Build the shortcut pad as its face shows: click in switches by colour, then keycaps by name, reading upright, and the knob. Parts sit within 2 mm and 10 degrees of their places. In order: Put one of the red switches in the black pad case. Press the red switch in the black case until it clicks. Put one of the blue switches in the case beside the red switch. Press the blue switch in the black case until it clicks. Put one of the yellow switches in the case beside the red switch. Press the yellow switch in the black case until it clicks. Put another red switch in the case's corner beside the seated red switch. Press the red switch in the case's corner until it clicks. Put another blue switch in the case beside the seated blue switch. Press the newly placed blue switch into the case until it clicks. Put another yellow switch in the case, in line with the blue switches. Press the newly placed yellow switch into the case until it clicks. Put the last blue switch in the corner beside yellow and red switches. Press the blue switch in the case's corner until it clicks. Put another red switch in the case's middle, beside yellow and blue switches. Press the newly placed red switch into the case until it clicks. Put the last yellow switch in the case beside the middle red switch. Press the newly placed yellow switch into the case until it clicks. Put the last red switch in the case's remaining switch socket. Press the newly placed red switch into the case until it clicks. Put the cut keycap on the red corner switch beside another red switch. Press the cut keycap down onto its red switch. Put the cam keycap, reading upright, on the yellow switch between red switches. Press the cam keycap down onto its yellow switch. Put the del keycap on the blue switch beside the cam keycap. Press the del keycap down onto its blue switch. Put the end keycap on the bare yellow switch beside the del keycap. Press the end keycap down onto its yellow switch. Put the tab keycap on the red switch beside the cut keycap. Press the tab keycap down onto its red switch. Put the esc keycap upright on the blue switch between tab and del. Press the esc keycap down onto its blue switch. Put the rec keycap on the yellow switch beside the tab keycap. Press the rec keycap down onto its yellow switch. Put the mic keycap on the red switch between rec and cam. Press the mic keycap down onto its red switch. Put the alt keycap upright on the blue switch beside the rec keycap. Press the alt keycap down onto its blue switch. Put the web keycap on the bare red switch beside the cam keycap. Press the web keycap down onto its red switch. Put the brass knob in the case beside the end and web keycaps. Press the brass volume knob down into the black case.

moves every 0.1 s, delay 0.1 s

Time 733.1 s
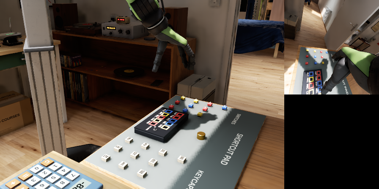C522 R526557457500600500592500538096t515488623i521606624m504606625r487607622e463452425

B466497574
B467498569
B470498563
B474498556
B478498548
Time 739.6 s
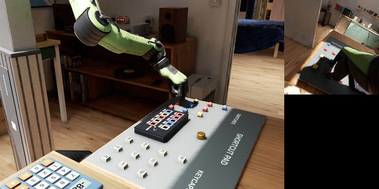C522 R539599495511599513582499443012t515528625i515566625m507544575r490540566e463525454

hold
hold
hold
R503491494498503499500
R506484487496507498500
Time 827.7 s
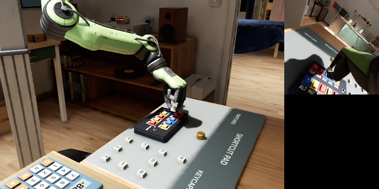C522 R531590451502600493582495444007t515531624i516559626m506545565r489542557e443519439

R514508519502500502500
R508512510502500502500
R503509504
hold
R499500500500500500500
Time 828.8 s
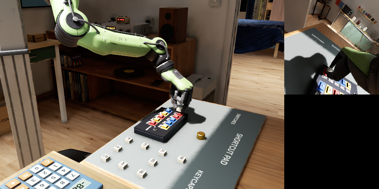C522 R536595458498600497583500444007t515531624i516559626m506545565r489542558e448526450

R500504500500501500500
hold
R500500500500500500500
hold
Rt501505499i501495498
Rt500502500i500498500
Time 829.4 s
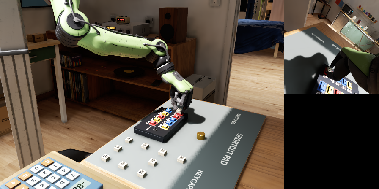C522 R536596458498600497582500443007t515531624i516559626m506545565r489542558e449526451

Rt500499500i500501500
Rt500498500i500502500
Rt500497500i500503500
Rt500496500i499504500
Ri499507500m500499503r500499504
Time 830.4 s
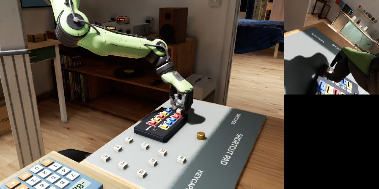C522 R536596458498600497582500443015t515526624i515568626m507545570r490540564e449526451

R498492501m500500502
R494491503
R490493506
R490497507m499499501
R490501506501500501500
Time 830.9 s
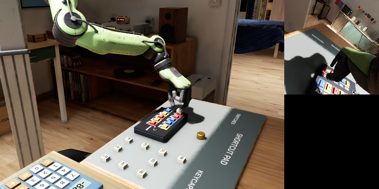C522 R533593460498600497582500443015t515526625i515567625m507544573r490540566e447525449

R494506503m500500501
R497511499501500501500m500500501
R498513497
R497517497501500501500i500501501
R497517497
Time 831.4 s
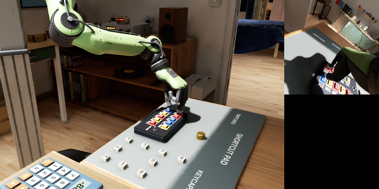C522 R531594461498600498583501444014t515526625i515566624m506543574r490540566e445525449

R496516497i500503502
hold
Ri499505503
R495514499i499507503
R495506499499501503500i499508503
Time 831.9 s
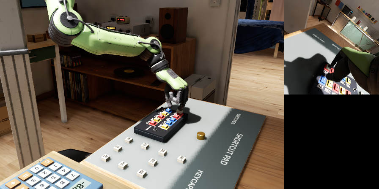C522 R532594460500600499583500444012t515526625i516563624m506543574r490540566e445525448

R495498498498500502500i499508502
R495490496499494498500i499507501
R494483495500488493500i499502500
R490483490500485491500i500497499
R488487485501483493500
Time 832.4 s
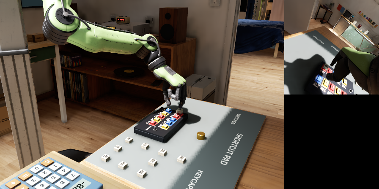C522 R530590458504600497587495451016t515526625i515571627m506544574r490540566e441521441

R487492481502482495500i500497499
R487495479503482497500
R487495479503482500500
R487494480503482502500
R488494480503482504500
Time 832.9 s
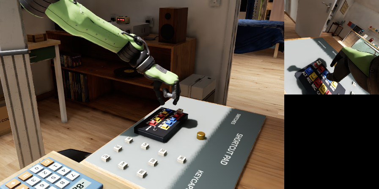C522 R523585448512599503598489482014t515526625i515567626m506544574r490540566e439499422

R488495480504482506500
R489495480504483507500
R489495479503483507500
R488495479503483506500
R487494478503483506500
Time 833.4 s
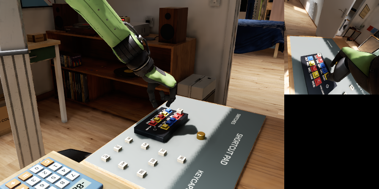C522 R517583437499599512599499515014t515526625i515567626m506544574r490540566e449478415

R485493475503482504500
R484493472503482502500
R482492470502482499500
R480492469501482498500
R478491468499482496500
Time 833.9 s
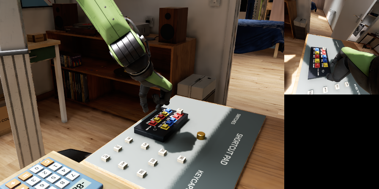C522 R508579423489598514588503547014t515526625i515567626m506544574r490540566e452473415

R477491467498482494500
R477491466497483493500
R477491466496484492500
R478491468495485492500
R478492470495487492500
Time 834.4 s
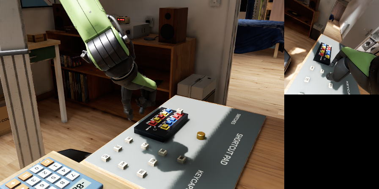C522 R496574404497600507569497573014t515526625i515567626m506544574r490540566e448475414

R482493475495490493500
R487495482496492494500
R493497490
R498499497
hold
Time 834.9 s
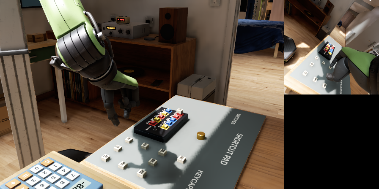C522 R488571392509600500555495584014t515526625i515567626m506544574r490540566e444477414

hold
hold
hold
R500502500
R500507500e500507500
R500514500e500513500
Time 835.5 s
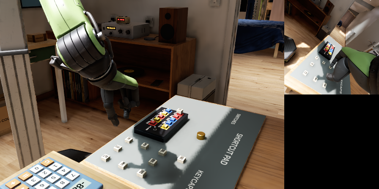C522 R488571392508600500555495584014t515526625i515567626m506544574r490540566e445477414

R500520500e500519500
R500526500e499523500
R500529500e498524500
R501526499e499523500
R501524499e500522500
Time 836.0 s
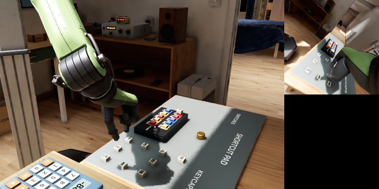C522 R488583393508600499555496583014t515526625i515567626m506544574r490540566e444488414

R501523499e500522500
R501524499e500522500
R500523499e500522500
R500522499e500521500
R500518499e502521500
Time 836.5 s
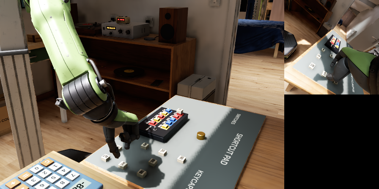C522 R488596393509600499555496583014t515526625i515567626m506544574r490540566e444500414

R501512499e502515500
hold
hold
hold
hold
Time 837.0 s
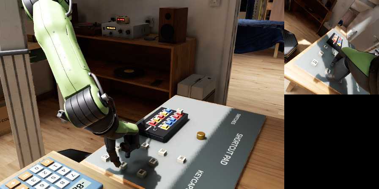C522 R488601392508600500555495584014t515526625i515567626m506544574r490540566e445507414

hold
R499509501497500498500t500506500i500494500
R499515502495501497500
R499511501t500505500i501494500
R500504500498501499500t500505500i501494500
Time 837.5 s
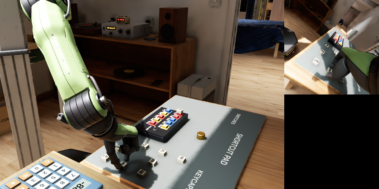C522 R488604392510599497555497583008t515531625i515563626m506544574r490540566e443508414

Rt500503499i500495499
R501502501t500506498i501491497m500500497r500500498
Rr500500497
Rt500509498i501491497m500500497r500500497
R500502501m500500497r500500497
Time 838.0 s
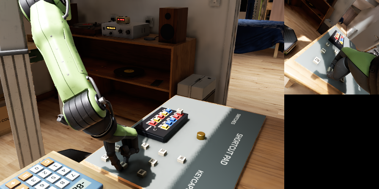C522 R488605392511599495556498583006t516532624i515560626m506544572r490540564e443508414

hold
R500498501502500500500m500500497r500500497
R500495500503499501500
R501495500m500500497r500501497
hold
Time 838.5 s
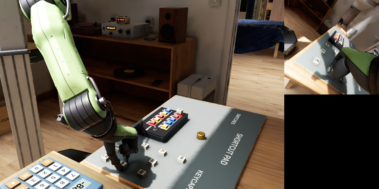C522 R488604392510599497555497583006t515532625i515560626m506544568r490541560e443508414

Rm500500497
hold
hold
R500497500e500497500
R499492501e500492500
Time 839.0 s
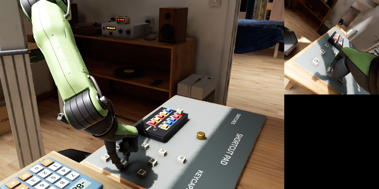C522 R488604392510599497555497583006t515532625i515560626m506544565r490541558e444508414

R499486501e500486500
R499481501e500481500
R500477500e500478500
R500473501e502477500
R500472501e502477500
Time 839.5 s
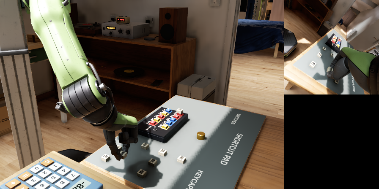C522 R488595392510599497555497583006t515532625i515560626m506544565r490541558e444499414

R499474501e501477500
R499475501e501478500
R499476501e500478500
R499477502e500478500
R499477502e500478500
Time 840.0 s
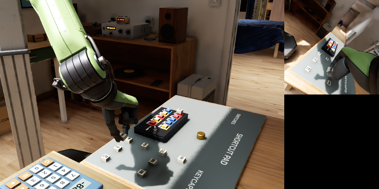C522 R488582392509600498554496584006t515532625i515560626m506544565r490541558e444486414

R499476501e500478500
R499476501e500478500
R499476502e500478500
R500476502e500478500
R500477501e500478500
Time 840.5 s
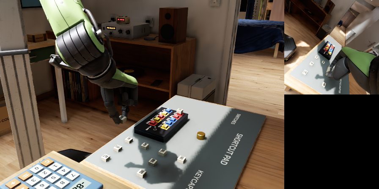C522 R488569392509600498554496584006t515532625i515560626m506544565r490541558e444474414

R499476501e500478500
R499476501e500478500
R499478501e500478500
R499482502e498479500
R499487501e498485500
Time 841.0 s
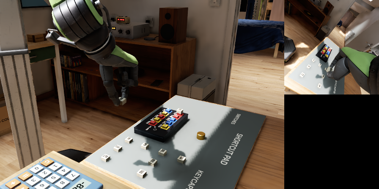C522 R488557392510600498555496584006t515532625i515560626m506544565r490541558e444462414

R500493500e500493500
hold
hold
hold
hold
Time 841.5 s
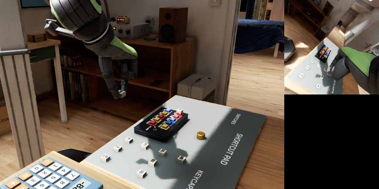C522 R488554392510599497555497583006t515532625i515560626m506544565r490541558e444458414

hold
R503503506502506504500
R507506511503513507500
R509508513503515509500
R508509514503515509500
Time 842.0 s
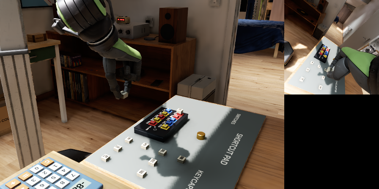C522 R490555395503600500565499576006t515532625i515560626m506544565r490541558e444457414

R507509513503516508500
R508508513502516507500
R508508513501516507500t502509498i501492498r500501499
R507509513501517507500
R507509513501517506500
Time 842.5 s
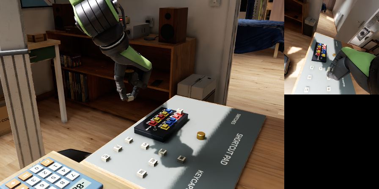C522 R493560403488599505584507553006t516532625i515561626m506544565r490542557e446455414

R507508513500517505500
R507508513500517505500
R506509513499518504500
R506509512499518503500
R506508512498518502500
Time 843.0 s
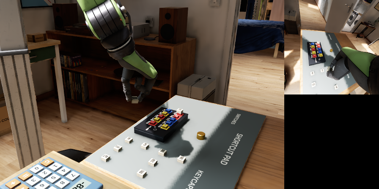C522 R497565410481598510596516523005t517533625i515561626m506544565r490542557e448454414

R506508513498518500500t499508497
R505507513497517499500
R504507512497517498500
R504507511497517497500
R504507511497517496500
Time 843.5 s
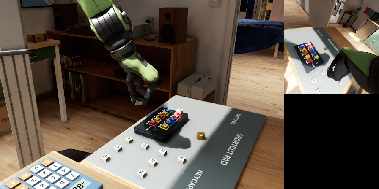C522 R500569416486598512598516489005t516533624i515561626m506544565r490542557e447455414

R504506511497517495500
R504506511497517495500
R504506511497517495500
R504507511497518495500
R504507510497518496500
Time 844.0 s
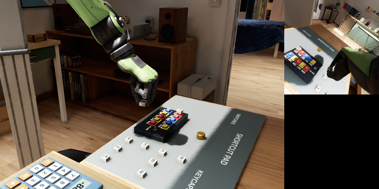C522 R502573422498600509590506458005t515533624i515561626m506544565r490542557e439464415

R504507511497517497500
R505506511497517497500
R505506511497518498500
R505506511498518499500
R505506511498518500500
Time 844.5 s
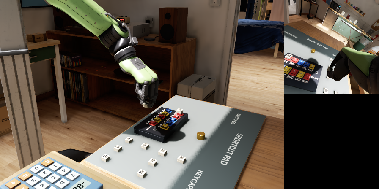C522 R505577428505600503571498430005t515533624i515561626m506544565r490542557e432479421

R505506510498518501500
R505507510499518501500
R505507510499518502500
R505506510499517502500
R505506510500517502500
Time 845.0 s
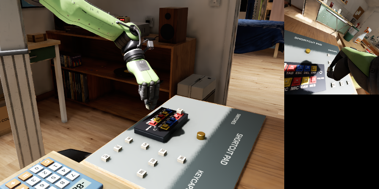C522 R508580433504600499544497410005t515533624i515561626m506544565r490542557e433495433

R505506510500518503500
R505506510500518503500
R506506510500518503500
R505506509500518503500
R505506509500518503500
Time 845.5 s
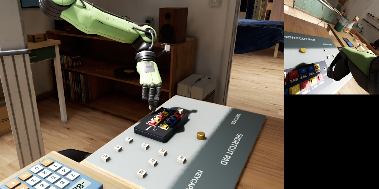C522 R510584439498600498512499401005t515533624i515561626m506544565r490542557e441505446

R505506509500517503500
R505506510500517504500
R505506509499518504500
R505507509499518503500
R504508509499518503500
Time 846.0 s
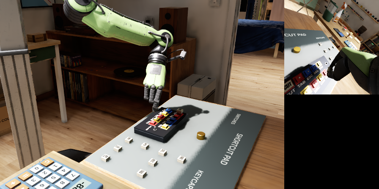C522 R513588444492600499478498402005t515533624i515561626m506544565r490542557e454509459

R504509508499518503500t500507499i501490497
R504510507499517502500
R503511505499516501500
R501510502499514501500
R499506501500509500500
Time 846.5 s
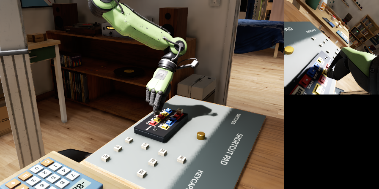C522 R515593448488599501449495414006t515531625i515560626m506544565r490542557e470507472

R499502500500503500500
hold
Rt501509497i501492497
hold
hold
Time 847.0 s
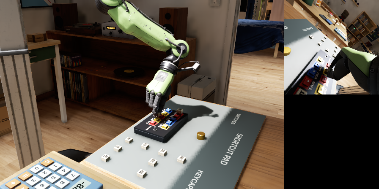C522 R515594448488599502444495417006t515532625i516560626m506544565r490542557e475504475

R501501498501504501500
R501502497502507501500
R501503499
R499505500501501499500
hold
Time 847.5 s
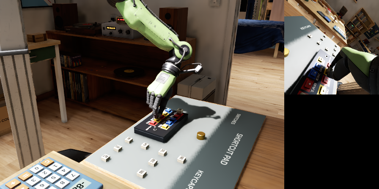C522 R515596447487599505439496421006t515532624i515560625m506544565r490542557e483499479

hold
hold
R500500500500500500500
hold
Rt500506499i501494499
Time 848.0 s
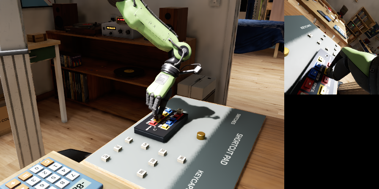C522 R515596447488599505439497421006t515532624i516560625m506544565r490542557e484499479

Rt500502500i500498500
Rt500499500i500501500
Rt500498500i500502500
Rt500497499i500503499
Rt500497500
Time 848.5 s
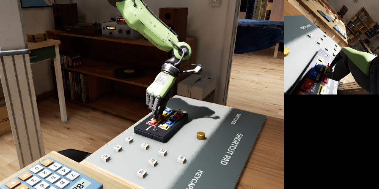C522 R515596447488599505439497421009t515529625i516562626m506544565r490542557e484499479

R500500500t500498500i499503500m500500502r500499502
Rr500499505
Ri500501500m500499507r500499505
R501496501500500501500r500499505
R501493502499500502500m500500505r500499504
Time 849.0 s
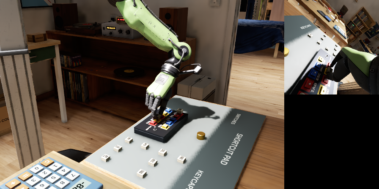C522 R515596447488599505439497421012t515527624i515566625m506543569r490541562e484499479

R502492505
R504493508499500500500t500501500m500500502r500500502
R505495509m500500502
R504499508501500499500
R503500505
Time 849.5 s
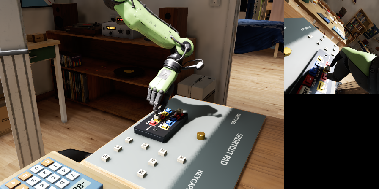C522 R517593450487599504439495421012t515528624i515566625m507543574r490540566e481501478

hold
hold
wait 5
R500500501
R500502502500500499500
R499506502501500498500
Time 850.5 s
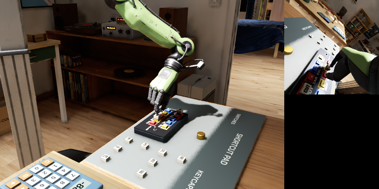C522 R517593451487599504439496421011t515528624i515566625m507543574r490540566e482500479

R498509500501500498500
R497511500501499497500
R496514502501498497500i500501501
R496513502
R497513503i500504502
